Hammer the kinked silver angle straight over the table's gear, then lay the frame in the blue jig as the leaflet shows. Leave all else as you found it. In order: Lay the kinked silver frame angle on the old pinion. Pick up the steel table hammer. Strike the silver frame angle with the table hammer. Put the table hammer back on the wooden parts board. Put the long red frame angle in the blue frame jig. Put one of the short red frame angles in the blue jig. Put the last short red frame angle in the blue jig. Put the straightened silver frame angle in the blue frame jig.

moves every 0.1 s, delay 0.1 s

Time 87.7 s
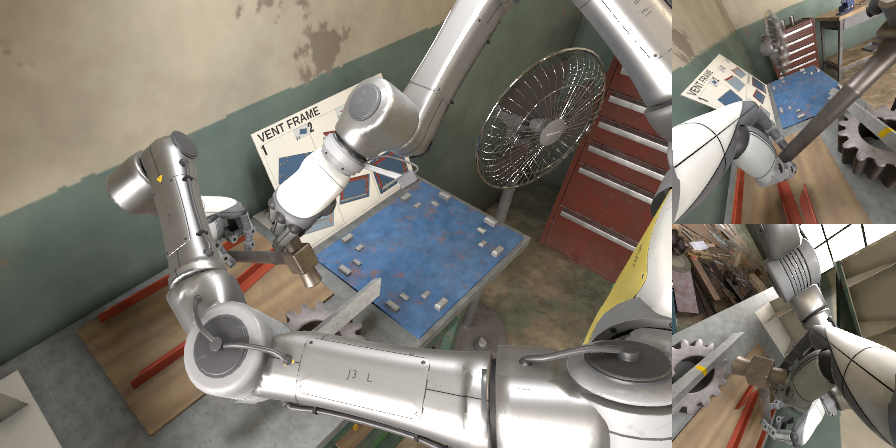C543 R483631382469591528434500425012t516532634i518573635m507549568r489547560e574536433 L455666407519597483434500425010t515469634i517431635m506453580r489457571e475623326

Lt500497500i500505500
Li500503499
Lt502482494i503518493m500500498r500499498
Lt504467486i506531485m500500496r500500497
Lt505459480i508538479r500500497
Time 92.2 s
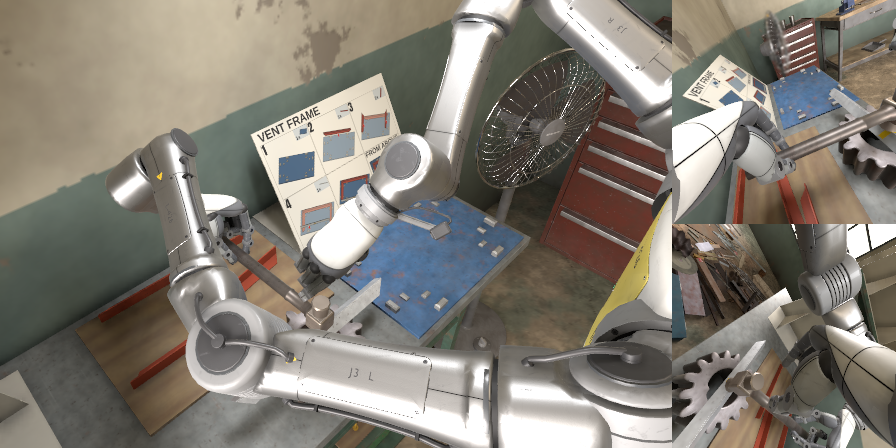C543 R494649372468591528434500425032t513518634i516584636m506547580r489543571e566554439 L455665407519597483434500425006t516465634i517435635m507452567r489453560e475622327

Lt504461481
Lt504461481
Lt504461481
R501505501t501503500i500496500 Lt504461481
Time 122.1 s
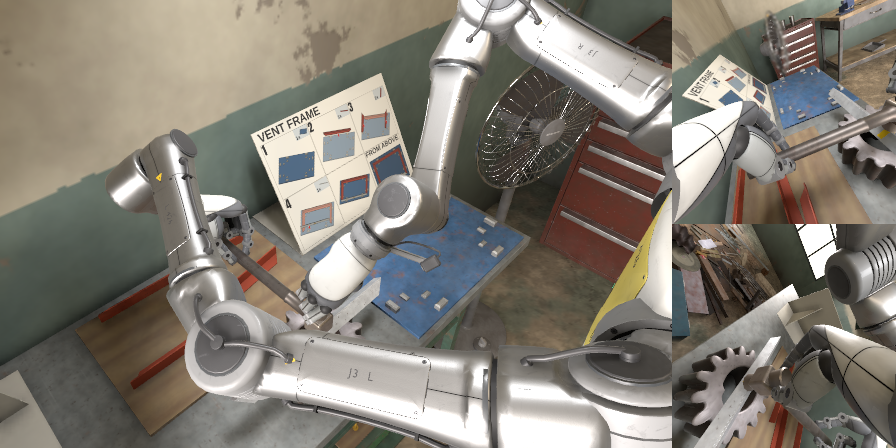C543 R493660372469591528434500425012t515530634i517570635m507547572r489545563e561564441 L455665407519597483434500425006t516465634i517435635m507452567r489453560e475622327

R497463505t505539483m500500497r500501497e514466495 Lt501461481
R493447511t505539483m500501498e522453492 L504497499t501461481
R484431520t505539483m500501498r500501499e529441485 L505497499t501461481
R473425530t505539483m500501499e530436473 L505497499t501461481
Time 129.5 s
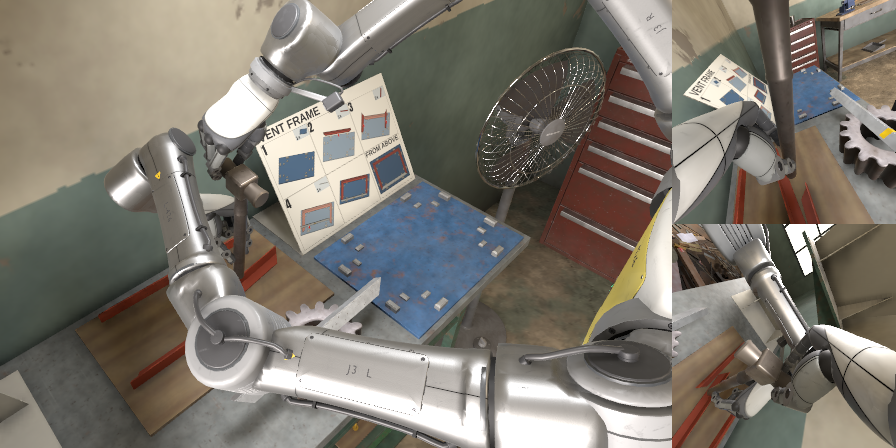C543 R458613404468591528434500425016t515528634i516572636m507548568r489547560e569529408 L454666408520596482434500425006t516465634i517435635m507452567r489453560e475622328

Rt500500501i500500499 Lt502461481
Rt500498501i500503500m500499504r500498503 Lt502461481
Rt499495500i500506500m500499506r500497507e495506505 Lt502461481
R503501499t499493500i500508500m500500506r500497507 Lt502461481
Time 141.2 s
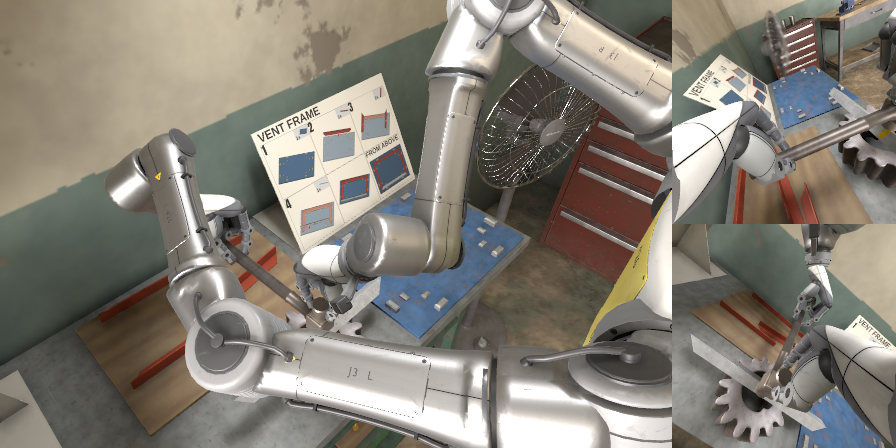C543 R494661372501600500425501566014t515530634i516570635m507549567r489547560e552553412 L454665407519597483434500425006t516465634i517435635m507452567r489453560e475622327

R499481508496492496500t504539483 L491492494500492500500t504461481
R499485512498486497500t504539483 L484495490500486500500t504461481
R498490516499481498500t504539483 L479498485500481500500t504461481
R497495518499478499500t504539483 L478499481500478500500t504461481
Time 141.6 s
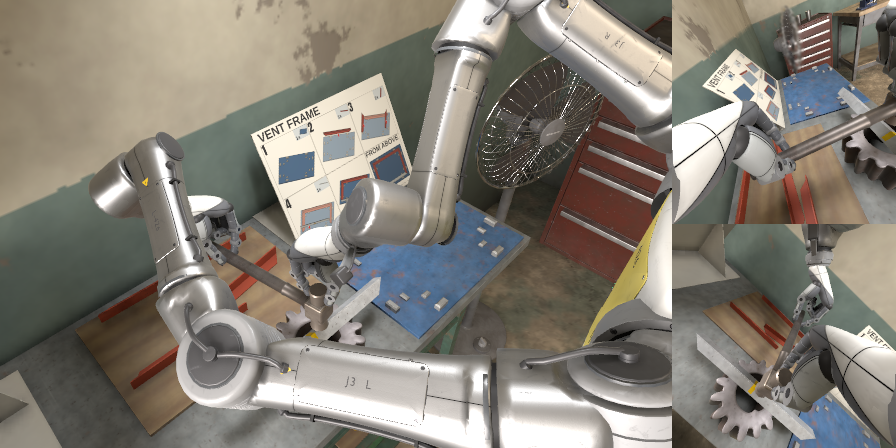C543 R492655376507600496416507554014t515530634i516570635m507549567r489547560e557549418 L449663404522597486446500416006t516465634i517435635m507452567r489453560e473622323

R498498518499477499500t504539483e511507531 L480500478500476500500t504461481
R498497518500476500500t504539483e512506528 L484500477500476501500t504461481
R499497518500476500500t504539483e512505526 L488499476501477501500t504461481
R499497518499477500500t504539483e512505523 L491499476501478500500t504461481
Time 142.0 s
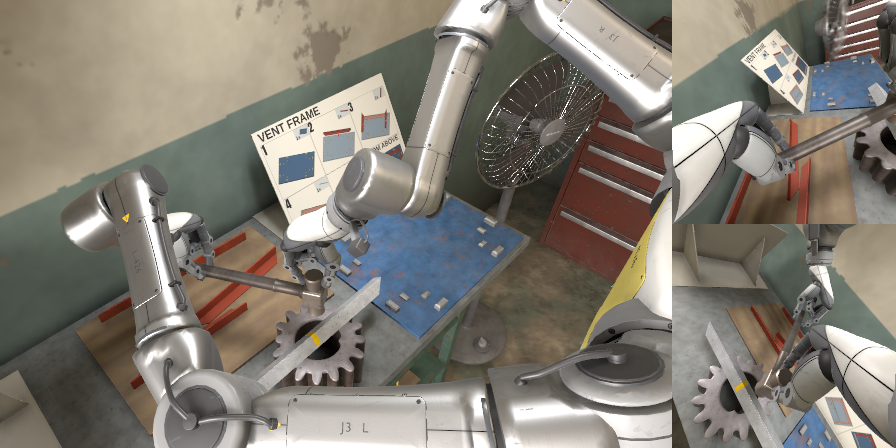C543 R491655383509600499403509523014t515530634i516570635m507549567r489547560e562551430 L440664396525597494477500403006t516465634i517435635m507452567r489453560e471625307

R499497519499477500500t504539483e511503519 L495500475500477500500t504461481
R498497519500477499500t504539483 L498501475500477500500t504461481
R498496518500477499500t504539483 L501500475500477500500t504461481
R499497518499477499500t504539483 L505500475500477500500t504461481e507502458
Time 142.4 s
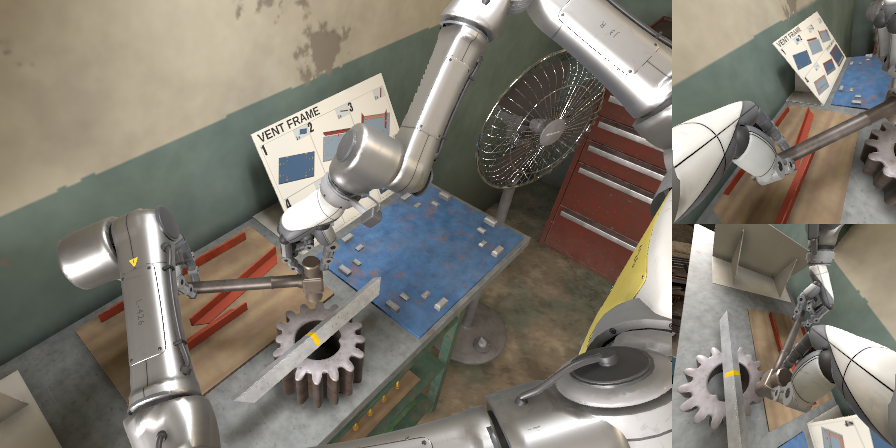C543 R489655391510599502401510490014t515530634i516570635m507549567r489547560e567551439 L438664386525597503511500401006t516465634i517435635m507452567r489453560e471629288

R500498518499477499500t503539483e501486488 L509500476500477500500t504461481
R500497517500478499500t503539483e495480473 L512500478500478500500t504461481
R499496514500482500500t503539482e492483471 L512500483500482500500t504461481
R499496510501486501500t503539482e498505503 L511499487501486500500t504461481
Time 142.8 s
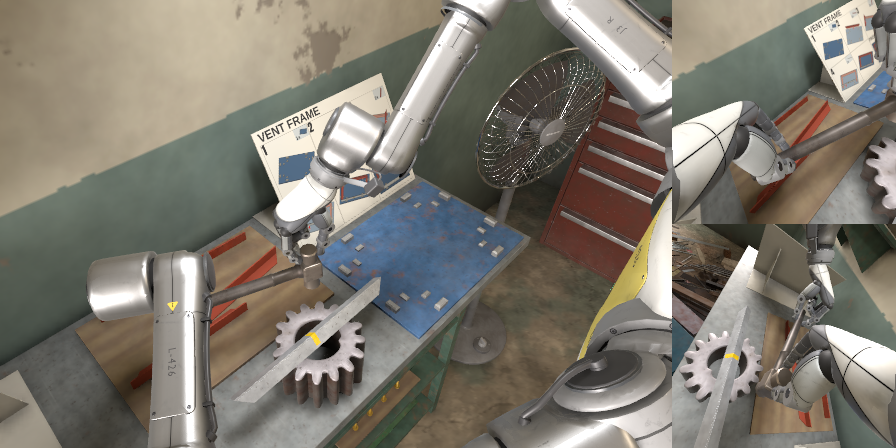C543 R488656398510599504410511458014t515530634i516570635m507549567r489547560e568547436 L441665377523597511542500409006t516465634i517435635m507452567r489453560e475629270

R502498508501488501500t503539483e505530536 L511499490501488499500t504461481
R503501512501486499500t503539483e508545549 L515503491500486499500t504461481
R501504515501483499500t503539483e504550542 L519508491499484500500t504461481
R501513512501484498500t503539483e498548529 L518518490499485500500t504461481
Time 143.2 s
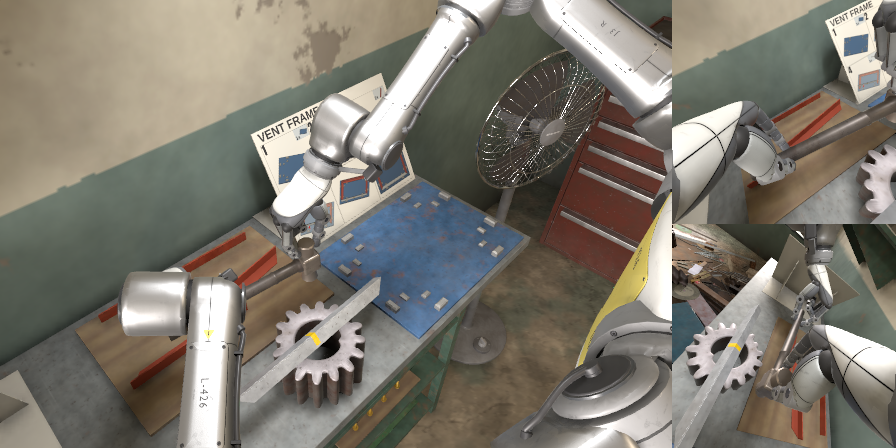C543 R487657403509599507420511441014t515530634i517570635m507549567r489547560e570553444 L445666372521597516560500420006t516465634i517435635m507452567r489453560e478631261

R501523507501488498500t503539483e492541515 L514530491500489500500t504461481
R500534502502493498500t503539482i508459479e486535503 L509542494500493500500t504461481
R500541500503497498500t503539482e482531495 L504550497t504461481
R501541499503499498500t503539483e483527492 L503549500t504461481
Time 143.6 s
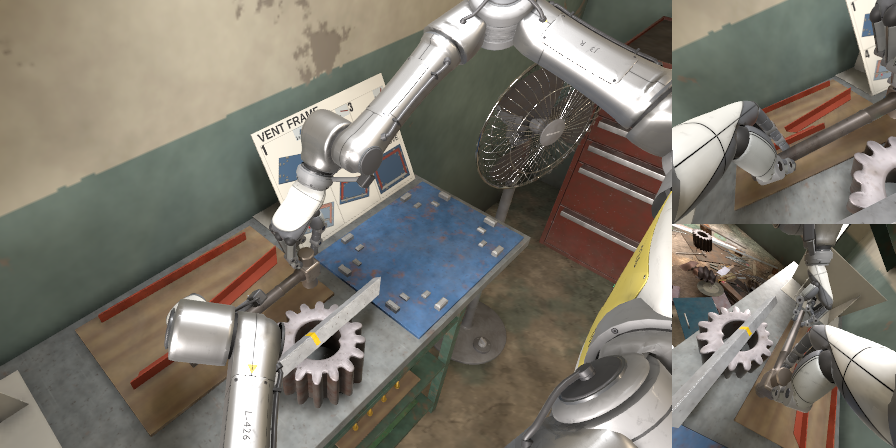C543 R486669406510599510430514430013t515530634i516570635m507549567r489547560e568570452 L450680370518597519571500430006t516465634i517435635m507452567r489453560e484640257

R502534500502500499500t503538483e485522492 L502541501t504461481
R503524500502501499500t503538483 L502529500t504461481
R503515499t503538483 L503519499t504461481
R503508499t502538483i508458479 L502510499t504461481
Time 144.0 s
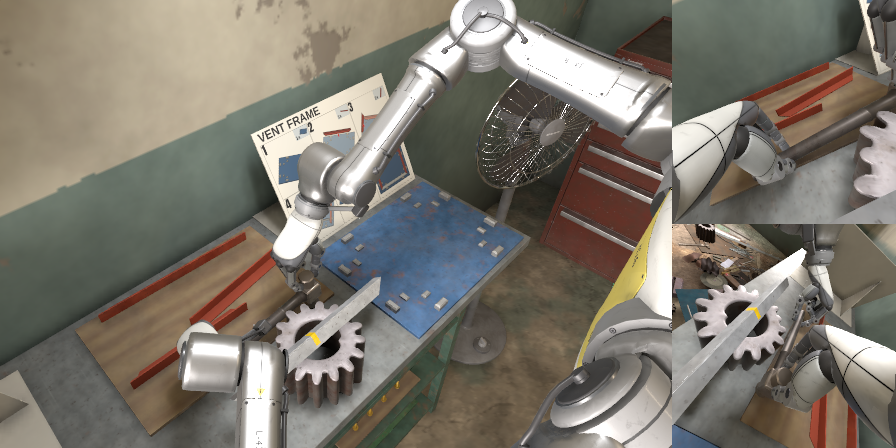C543 R486683406513598512431518430013t515530634i516571635m507549567r489547560e562578449 L450697370518597518571500430006t516465634i517435635m507452567r489453560e488649258

R502501500t502538483 Lt504461481
Rt502538483 Lt504461481
Rt502538483 Lt504461481
Rt502538483 Lt504463482i507537480
Rt502538483 L502498499t501481494i503519493
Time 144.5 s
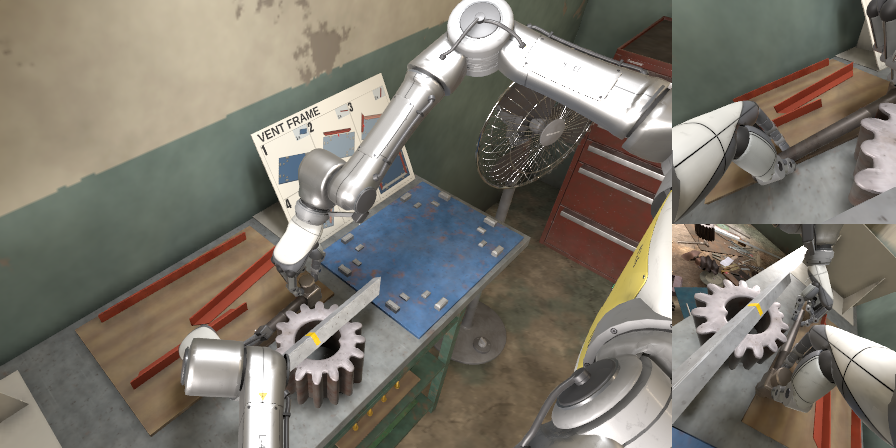C543 R486685406513598512430518430013t515530634i517571635m507549567r489547560e561580448 L450699370518597518571500430006t516465634i517435635m507452567r489453560e489651258

R502495500t502538483 Lt500501500i500500501
Rt502538483 Li500499500
R502496500t502538483 L501498500
Rt502538483 Lt500500499i500500499
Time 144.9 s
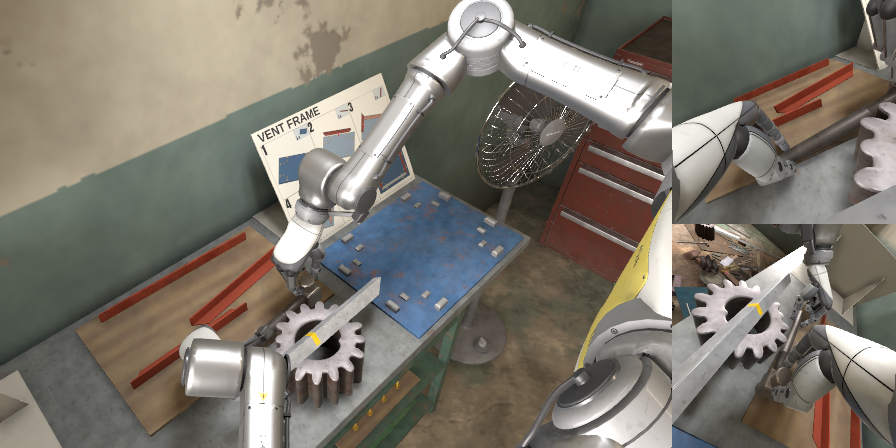C543 R486685406513598513431518430013t515530634i517571635m507549567r489547560e561580448 L450699370518597518571500430009t516467634i517433636m507452567r489453560e489651258

R502496499t502538483 L502498500t500501500i500499500
Rt502538483 L502489500t499505500i499495500m500500501r500501501
R502496499t502538483 L502475500t499508500i499492500m500501505r500502505
R499496502t502538483 L502466500t498509500i499490500m500503506r500503507
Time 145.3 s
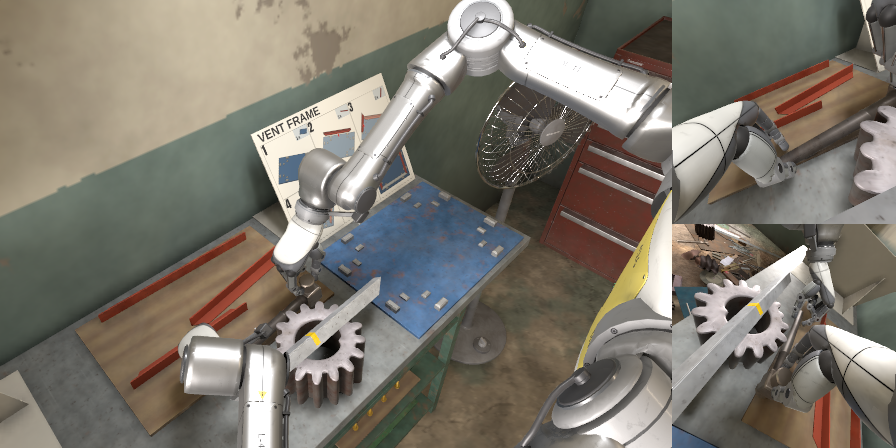C543 R486685406513598513431518430013t515530634i517571635m507549567r489547560e561580448 L450696370518597518571500430013t515470634i517430635m507452568r489454561e489650258

R494495507t502538483 L502464500m500501507r500502507
R489497513t502538483 L502463500t500502500i500497500m500500507r500501505
R486500516499500501500t502538483 L502463500m500499506r500500504
R484503517498500502500t502538483 L501472500m500500502
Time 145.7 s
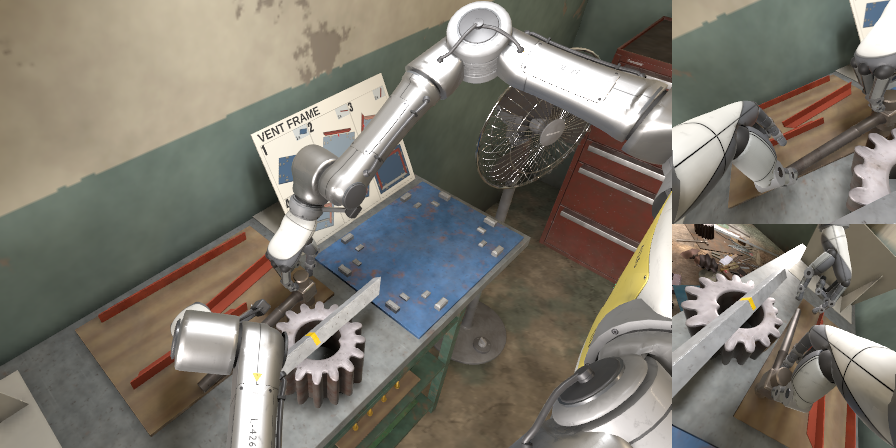C543 R481686411513598512431518430013t515530634i517570635m507549567r489547560e562586450 L450679370518597519571501430023t514477634i516421636m507454578r489456570e485641257

R484506518498500503500t502539483e498527502 Lm500499502
R485512518498500504500t502539483e498528501 L501496500
R487517517497500504500t502538483e499532502
R491520513496500504500t502539483e501532502
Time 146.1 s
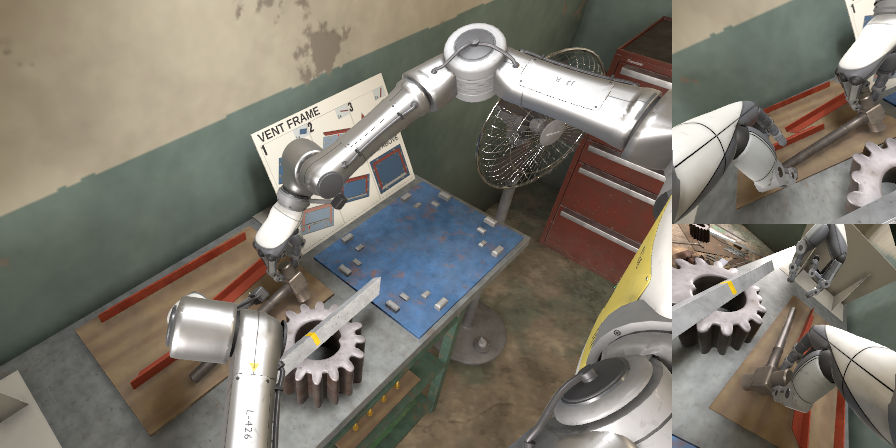C543 R474687417509599509430513429013t515530634i517570635m507549567r489547560e562593451 L450676369518597518571500430024t514477634i517421636m507453580r489456571e484640257

R496522509496501504500t502539483
R500520504497501504500t502539483
R503516499497500505500t502539483
R505513496497500504500t502539483
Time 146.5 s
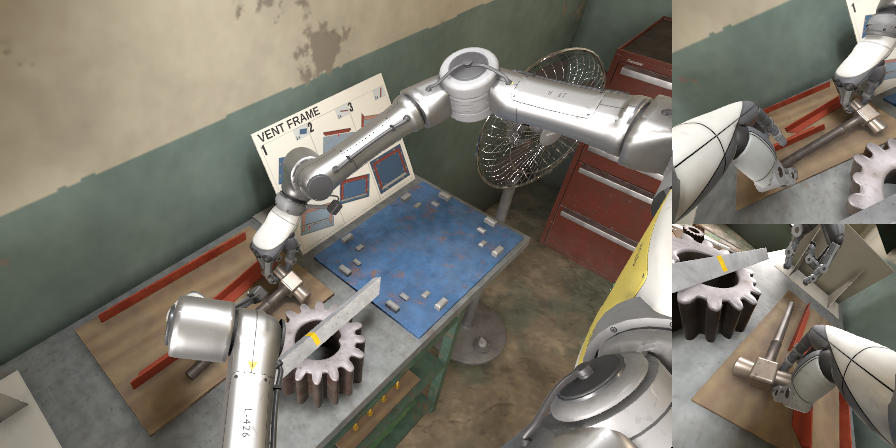C543 R471696421504600503430505429013t515530634i517570635m507549567r489547560e563604453 L450676370518597518571500430024t514477634i517421636m507453580r489456571e484639257

R505510496497500503500t502539483
R504506497t502539483
R503502497500500502500t502539483
R503501497t502539483
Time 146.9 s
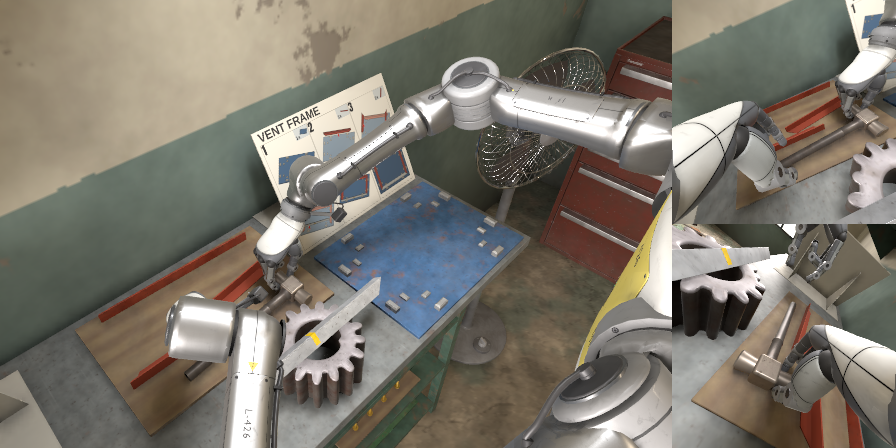C543 R472700420501600500429500429013t515530634i517570635m507549567r489547560e565609454 L450676370518597518571500430024t514477634i517421636m507453580r489456571e484639257

Rt502539483
Rt502539483
Rt502539483
Rt502539483
Rt502539483 L501499501
Rt502539483
Rt502539483 L501499500
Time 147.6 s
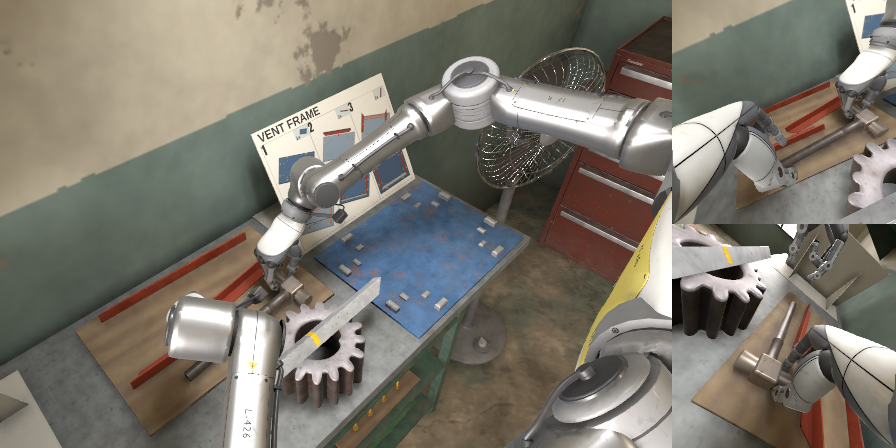C543 R472700420500600500429500429013t515530634i517570635m507549567r489547560e565609455 L450676370518597518571500430024t514477634i517421636m507453580r489456571e484639257

Rt502539483
Rt502539483
R503502498t501528490i505470488 L502497499
R503501498t500509498i501491498 L502492494498498502500
Rt500501500i501501500 L503486490496497504500
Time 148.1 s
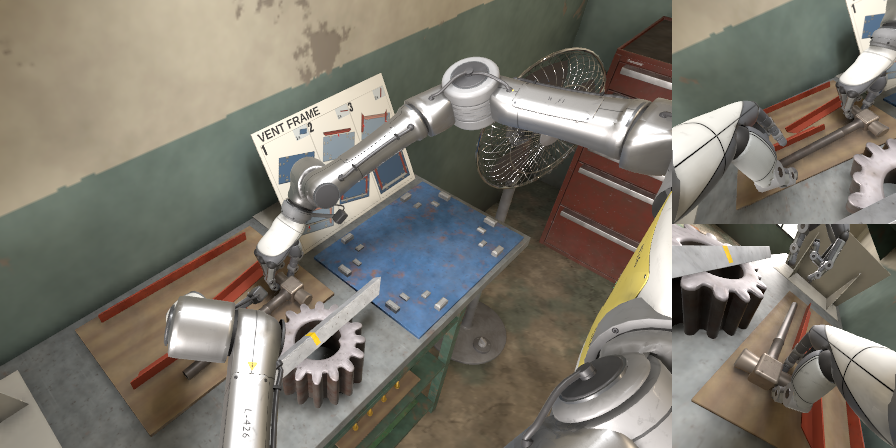C543 R472700420500600500429500429014t515529634i516570635m507549567r489547560e565609455 L450676369518597518571500430024t514477634i517421636m507453580r489456571e484639257

Rt500500499i501501500 L504483488495497505500
R503499498i501501500 L503483487494497505500
Rt500500499i500501500 L503484487494496505500
R501496499t500498500i500503500 L503485488494496505500
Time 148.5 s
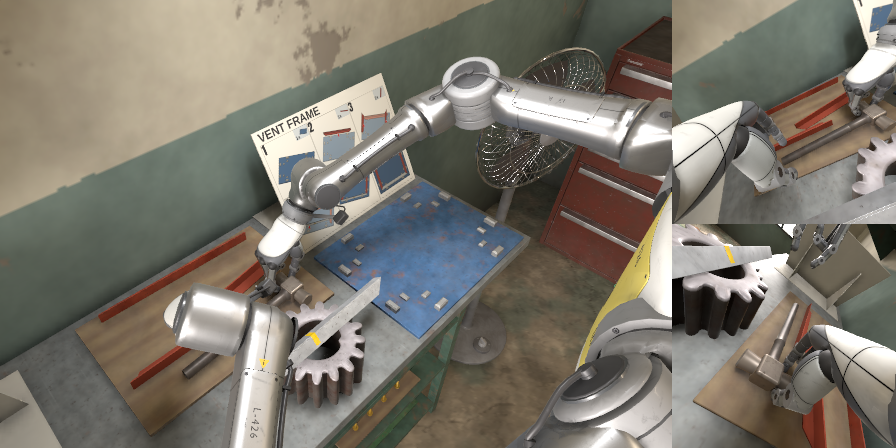C543 R472700420500600500429500429018t515527634i517572636m507549567r489547560e565609455 L450670364510599512575500434024t514477634i517421636m507453580r489456571e483635255

R501487499t499494500i500507500m500499504r500498504 L503485488494497504500
R503476500t499491500i500509500m500499506r500499505e501485503 L503484488494497504500
R507470502t499492500i500508500m500500506r500499506e505479507 L503483487494497505500
R514468504t499496501m500500507r500499506e509476510 L503485488495497505500e496487500
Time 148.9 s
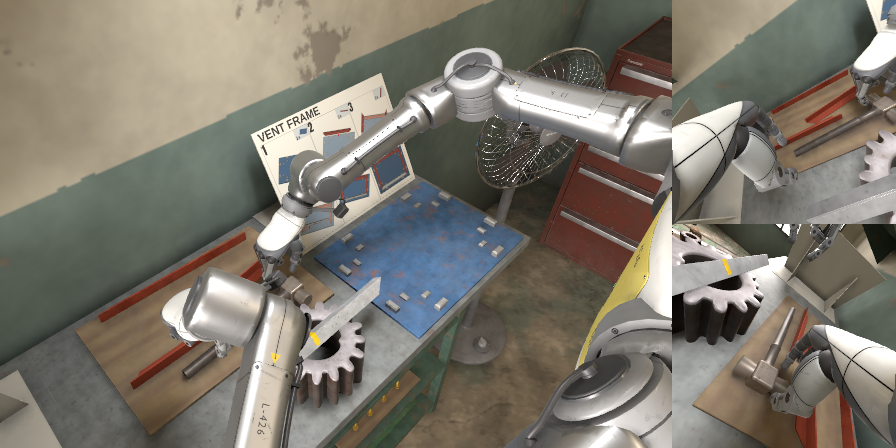C543 R473692420500600500429500429031t513518634i517582636m507548573r489546565e566602457 L451663357502600503578500438024t514477634i517421636m507453580r489456571e482629253

R526466506m500500506r500499505e518470517 L503491493
R536463510499501500500t500501500i499500500m500499505r500499504e527461521
R547462513499502499500r500499502e537458524
R554460515500502499500e544458524
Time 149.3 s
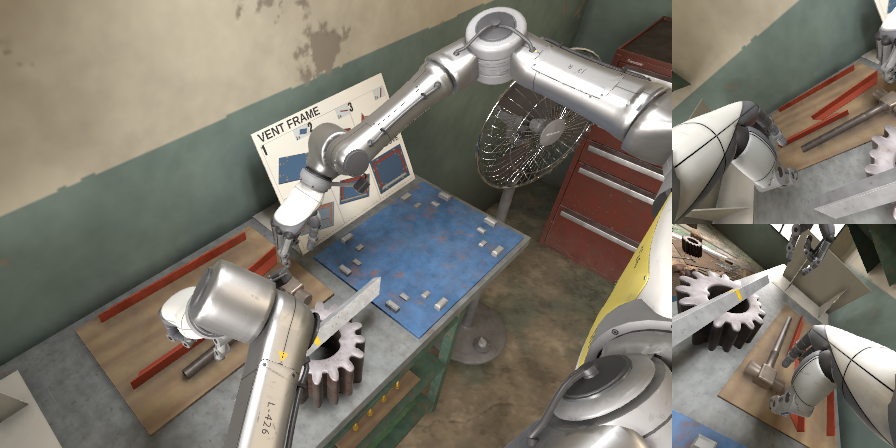C543 R484680423499600500429499430032t513518634i516584636m507547580r489544571e573590463 L451661356500600501579501439024t514477634i517421636m507453580r489456571e481626252

R558462516500502499500e549461522
R559465516e552466519
R560469517499502499500e555472517
R562473519
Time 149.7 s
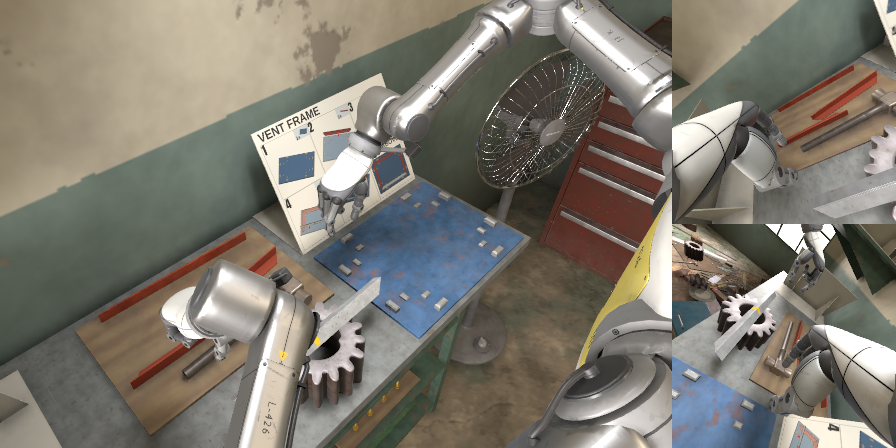C543 R507664430499600500427499432031t513518634i516583636m507547580r489544571e594571472 L451661356500600501579501439024t514477634i517421636m507453580r489456571e481626252

R564478520500502499500
R565482521500503498500e566490510
R566486522500503498500e569495507
R566488523500502499500e572501503
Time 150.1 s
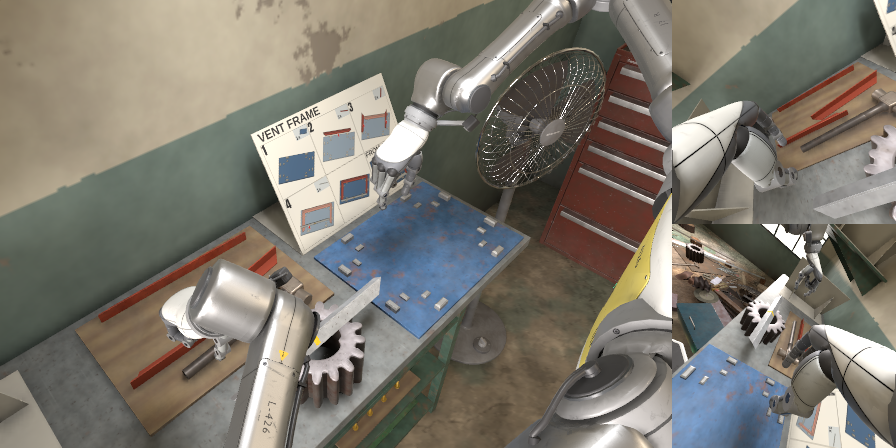C543 R537655439499600500424499435031t513518634i516583636m507547580r489544571e630562478 L451661356500600501579501439024t514477634i517421636m507453580r489456571e481626252

R567490523500502499500e574505498
R568491523499502498500e575508492
R568491523499502498500e575510486
R567491523500502498500 L501499500
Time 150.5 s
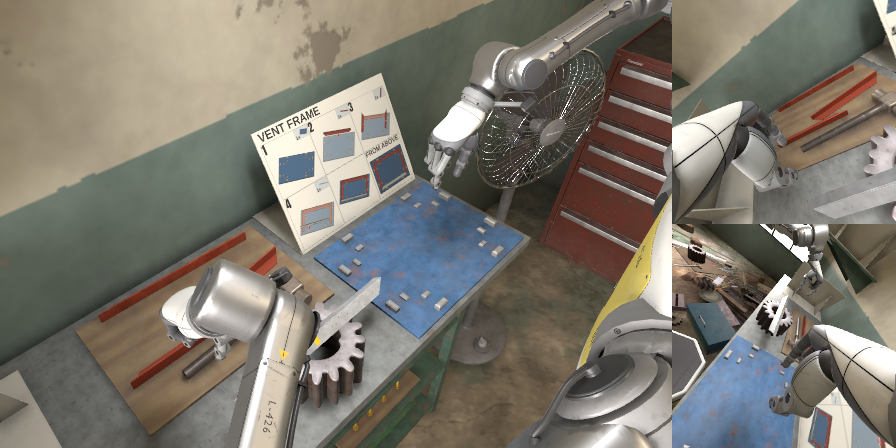C543 R561651448499600500422499438031t513518634i516583636m507547580r489544571e655564476 L451661356500600501579501439024t514477634i517421636m507453580r489456571e481626252

R566490523500503498500
R567490524500503498500
R567490524500502498500
R567490523500502498500e555522461
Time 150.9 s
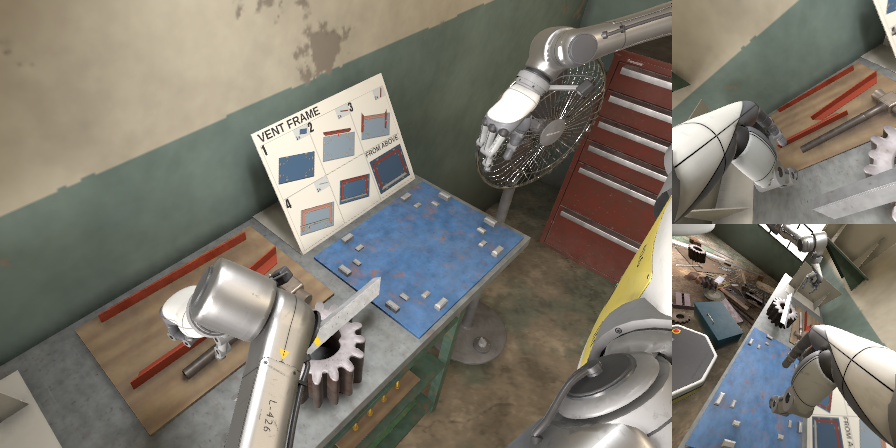C543 R592646459499600500419499441031t513518634i516583636m507547580r489544571e693572460 L451661356500600501579501439024t514477634i517421636m507453580r489456571e481626252

R567490523500502498500
R561491521500502498500
R538494513
hold
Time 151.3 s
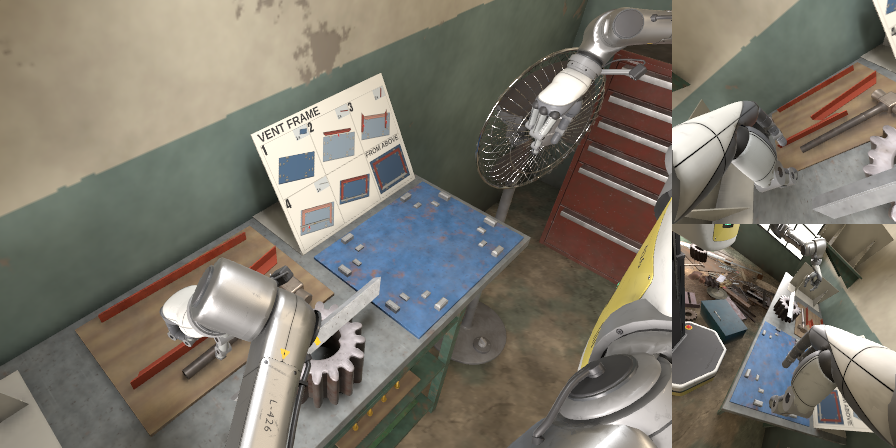C543 R614643467499600500417499444031t513518634i516583636m507547580r489544571e709580447 L451660356500600501579501439024t514477634i517421636m507453580r489456571e481626252

R501500501
R500500500500500499500
hold
hold
